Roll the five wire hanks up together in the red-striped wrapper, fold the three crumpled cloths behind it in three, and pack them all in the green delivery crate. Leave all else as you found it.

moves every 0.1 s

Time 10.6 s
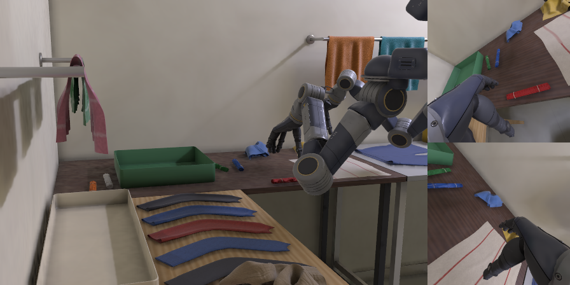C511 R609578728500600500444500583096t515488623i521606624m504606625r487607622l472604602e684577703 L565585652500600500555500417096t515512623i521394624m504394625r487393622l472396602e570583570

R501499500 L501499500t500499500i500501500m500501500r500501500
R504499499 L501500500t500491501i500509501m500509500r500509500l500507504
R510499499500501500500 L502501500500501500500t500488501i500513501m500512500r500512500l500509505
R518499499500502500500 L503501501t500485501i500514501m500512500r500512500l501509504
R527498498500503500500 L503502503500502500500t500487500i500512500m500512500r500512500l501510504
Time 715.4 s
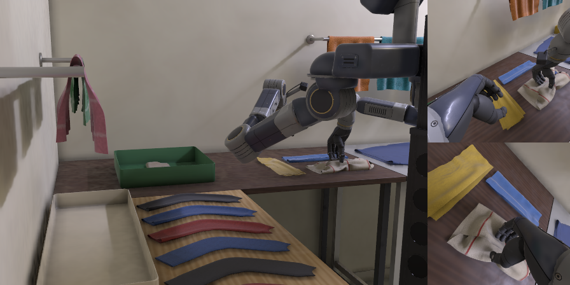C511 R624606712510594468471534590032t515523625i521571625m504570625r487570621l473572609e698560672 L573572690537592515505514401023t515472624i521435625m504434625r488434622l472432609e523566595

R499499504487500495500t500503499i500498500m500499500r500495500l500495500
R498499503488500496500t501508498i500495499m500497499
R499499501492500498500t501511498i500493499m500496500
R500499500496500499500t501511497m500496499r500499500
Rt500505499r500498500l500498500
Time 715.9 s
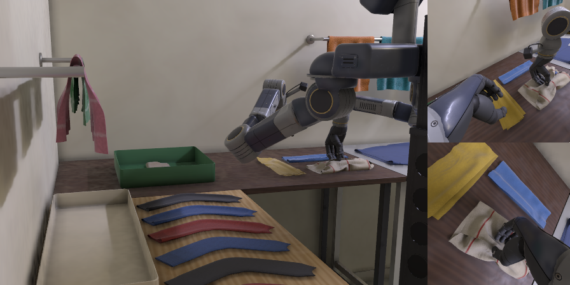C511 R624605713515586452474551582014t516536622i521564624m504566625r487565621l473567609e691557677 L572573691537592515505514401023t515472624i521435625m504434625r488434622l472432609e523566595

Rt500499501i500499500m500498500r500497500l500497500
Rt499496502i500501501m500499501r500497500
Rt499495502m500500501l500498500
Rr500498500l500498500
Rm500499500r500498500l500497500
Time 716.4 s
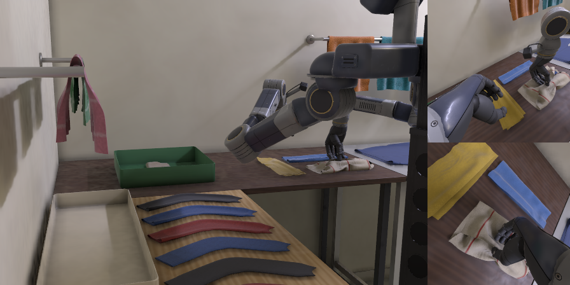C511 R624605713515586452474551582016t515533623i521563625m504565625r487562621l473564609e691557677 L572573691537592515505514401023t515472624i521435625m504434625r488434622l472432609e523566595

hold
R500500499499500500500t500503500i500498500m500498500
R499500500498500499500t501508498i500496499m500497499r500499500
R499500502496500499500t501512497i500494499m500496499
R499501503495500498500t501510497i500494499r500498500l500499500
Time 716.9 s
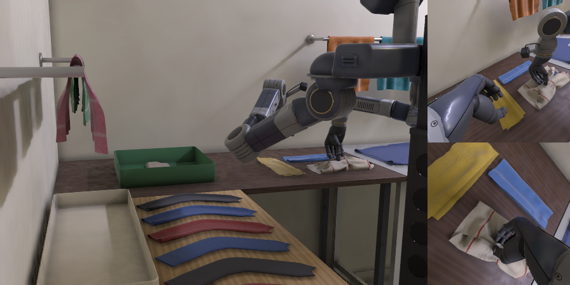C511 R624605714516584448474555580005t516540622i521559624m504561624r487559621l473561609e689556678 L573572690537592515505514401023t515472624i521435625m504434625r488434622l472432609e523566595

R499502503495500498500m500497500l500498500
R499501502496500499500t500504499r500498500
R499500501497500499500t500501500i500499500r500498500l500498500
Rt500499501r500498500l500498500
Rt499497501i500501500r500498500
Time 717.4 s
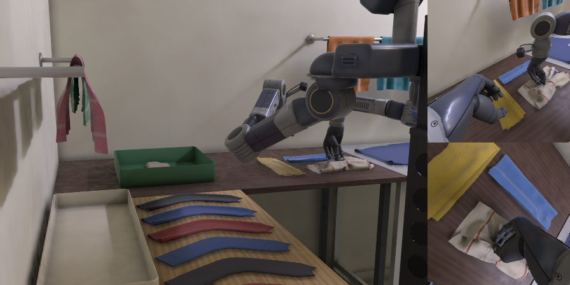C511 R623606715518580443476560576002t516541622i521557624m504559624r487556621l473558609e685555679 L572573691537592515505514401023t515472624i521435625m504434625r488434622l472432609e523566595

Rt499497501
Rt499496502i500501501m500500501l500499500
Ri500501501
Rt500498501r500499500
R501500500m500499500r500498500l499498500
hold
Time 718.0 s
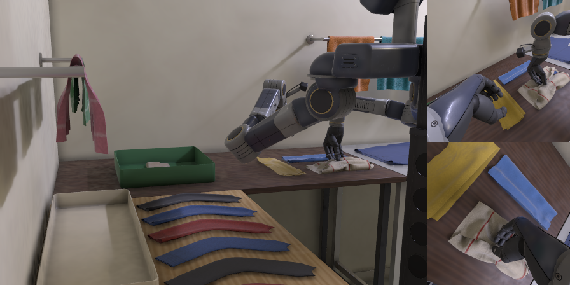C511 R624606715518580443476560576006t515537624i521558625m504558625r487554622l473556609e685555679 L572573690537592515505514401023t515472624i521435625m504434625r488434622l472432609e523566595

hold
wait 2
R500500499t500504499i500498500m500499500
R499500500t501508497i500496499m500498499
Rt501513496i500493498m500497499
Rm500497499r500499500
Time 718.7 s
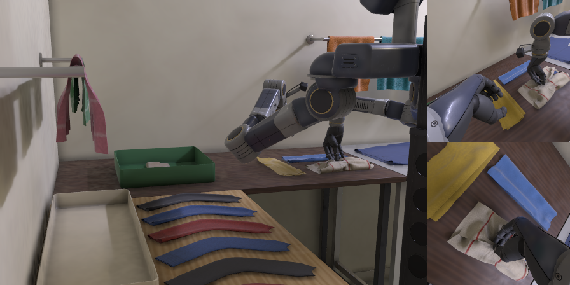C511 R623606716518580443476560576000t516542623i521556625m504556625r487553621l472555609e685555679 L572573691537592515505514401023t515472624i521435625m504434625r488434622l472432609e523566595

Rt501509497
Ri499494498m500497499l500499500
Rt501509497r500499500
hold
Ri500493498l500499500
hold
Rt501510496
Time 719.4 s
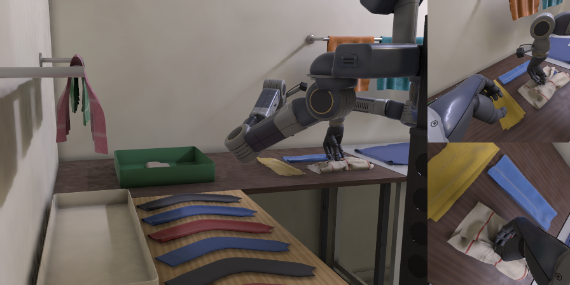C511 R623606716518580443476560576000t516542623i521556625m504555624r487552621l472554609e685555679 L572573691537592515505514401023t515472624i521435625m504434625r488434622l472432609e523566595

R500498500m500497499r500499500
R500497500501500500500l500499500
R500496501502500501500
R500494501503500501500e502495501
R500492502503500501500
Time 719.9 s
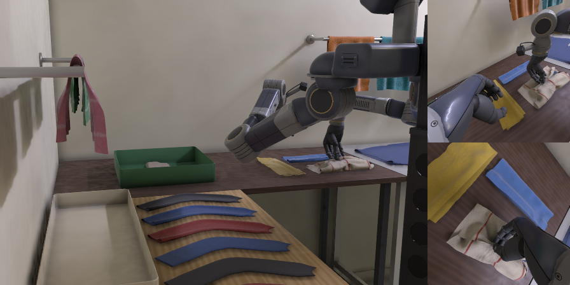C511 R623604717517582446475557578000t516542623i521556625m504554624r487551621l472553609e686554680 L573572691537592515505514401023t515472624i521435625m504434625r488434622l472432609e523566595

R499492503504500501500
R499491504504500501500
R499491505504500501500
R499491507504500501500
R498491508504500502500
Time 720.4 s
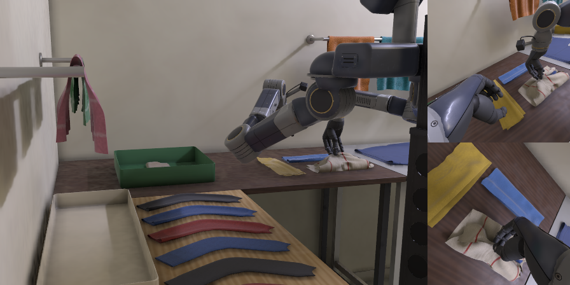C511 R623600721516586452474551582000t516542623i521556625m504554624r487551621l472553609e687552680 L572573691537592515505514401023t515472624i521435625m504434625r488434622l472432609e523566594

R498490508504500502500
R499491508504500501500
R499492507504500501500
R498493506503500501500
R498494504503500501500
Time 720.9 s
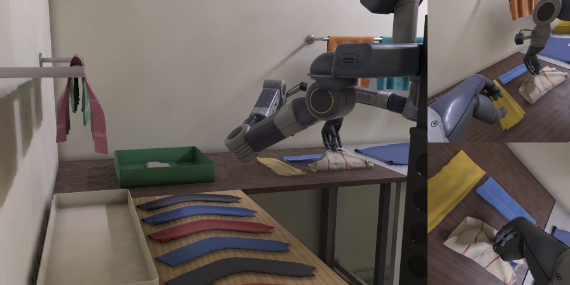C511 R622597725514589457473545585000t516542623i521556625m504554624r487551621l472553609e687550680 L573573691537592515505514401023t515472624i521435625m504434625r488434622l472432609e523566594

R499496502
hold
hold
R500499499
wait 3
R500498499
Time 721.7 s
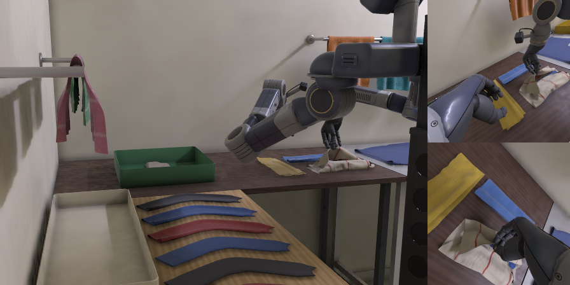C511 R622596726513590458473544586000t516542623i521556625m504554624r487551621l472553609e687550681 L572573691537592515505514401023t515472624i521435625m504434625r488434622l472432609e523566594

R500496498501500500500
R500494498
R500493498502500500500
R500493498
R501493498501500501500
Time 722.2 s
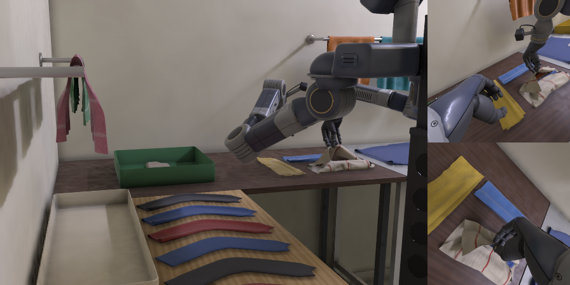C511 R622593726513591460472542586000t516542623i521556625m504554624r487551621l472553609e687549681 L573573690537592515505514401023t515472624i521435625m504434625r488434622l472432609e523566594

R500492498502500501500
R500492498
R500492498501500500500e502493501
R500492498501500501500
R500492498502500501500
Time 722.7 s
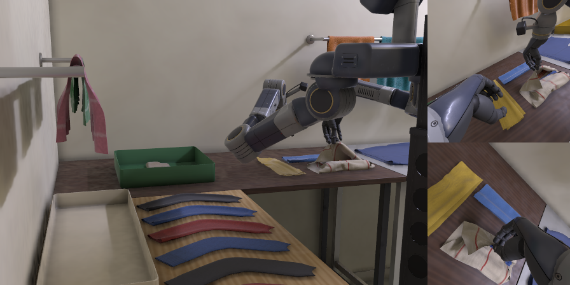C511 R622589725512592462472539587000t516542623i521556625m504554624r487551621l472553609e689547681 L572573691537592515505514401023t515472624i521435625m504434625r488434622l472432609e523566595

R500493498
R500494499501500500500
R500495499
R500497498501500500500
R500498498
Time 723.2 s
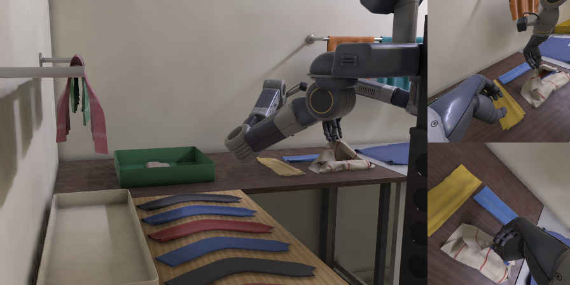C511 R622587725511593464472537588000t516542623i521556625m504554624r487551621l472553609e690546681 L572573691537592515505514401023t515472624i521435625m504434625r488434622l472432609e523566595

hold
hold
hold
hold
R500500503500500502500 L504500500499500500500t500509500i500491500m500491500r500491500l500491500
R499500508500501505500 L508500501499499501500t500517500i500483500m500483500r500482500l500483500
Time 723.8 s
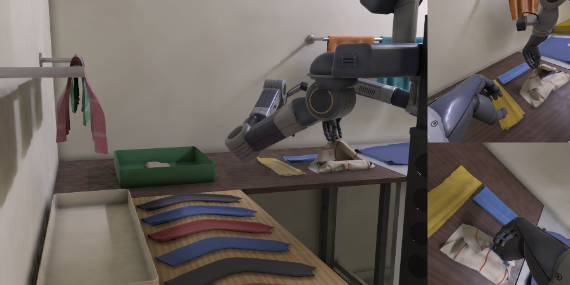C511 R622587726511593464471537588000t516542623i521556625m504554624r487551621l472553609e690546680 L573573691537592514505514401027t515474624i521433626m504432625r488432622l472430610e524566595

R499501510500501506500 L509501501498498502500t500524500i500476500m500477500r500476500l499479499
R499501510500501505500 L509501501t500526500i500475500m500478501r500480500l500480496
R498501510500501505500 L509500501498499501500t500521499i500479499m500477500r500480500l501484494
R498501509500501505500 L508500501498498501500t500515498m500484500l500488494
R498501509500501505500 L509500501498498501500i500493498r500491499
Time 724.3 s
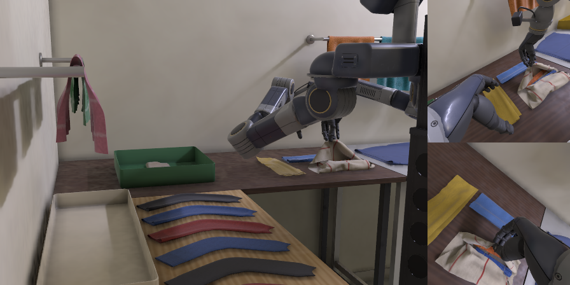C511 R620588732499593464469534589000t516542623i521556625m504554624r487551621l472553609e690549680 L578573692534593512508510401096t515510623i521397625m504395626r488398622l472398603e526564599

R499500509500501506500 L509501501498499502500i500497499r500494499l500498499
R499500509500501506500 L509500501499499502500
R499501509500502505500 L510501502499498501500t500501500r500498500
R498503509500501505500 L515502504498498501500e507492512
R499505509500501506500 L518504507497498501500l500499500
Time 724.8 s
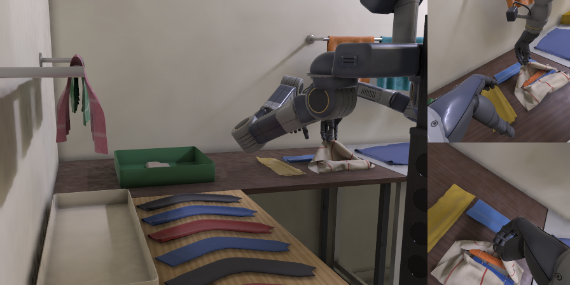C511 R619590738489592463467532589000t516542623i521556625m504554624r487551621l472553609e689551680 L585574694531595509511506401096t515513623i521394624m504394626r488393622l472398603e529561604

R499506508501501507500 L521505509497498501500
R499506508501501506500 L521505509497497502500l500498499
R499506508500501506500 L521504509497497502500
R499506508500501506500 L521505509498498501500
R499506508500501506500 L521505509498498501500
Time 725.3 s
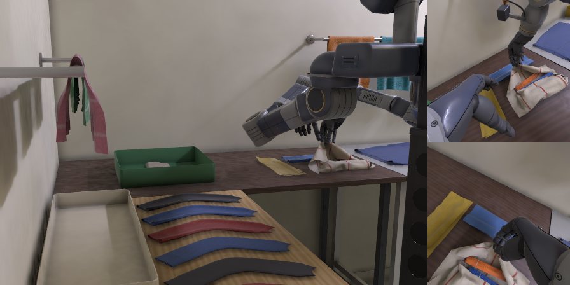C511 R619593743477590464466528590000t516542623i521556625m504554624r487551621l472553609e688555678 L596578700528596505515501401096t515512623i521394624m504394626r488393622l472395602e537558614

R498506507501501506500 L521505509497498502500
R498506507501501506500 L521505509497498502500
R500506508500500506500 L520505509498497501500e519490514
R499505506500500505500 L518505509498498501500
R499504503 L517507508498499501500
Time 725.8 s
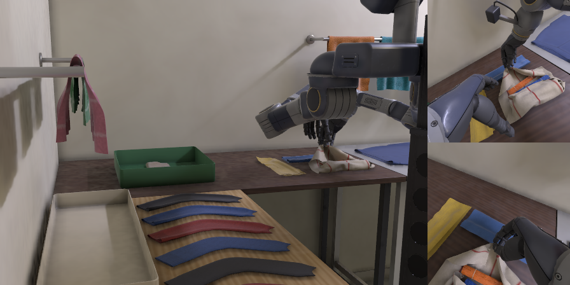C511 R618597748468588464464524590000t516542623i521556625m504554624r487551621l472553609e686558678 L607581706526597500519495402096t515512623i521394624m504394626r488393622l472395602e548553621

R499504502501501502500 L516507508498499501500
R500504502501500502500 L516507509498498501500
R501504502500500502500 L516507509498498501500
R500504501500500502500 L516507509498499501500
R499504501500500502500 L516507509498499501500
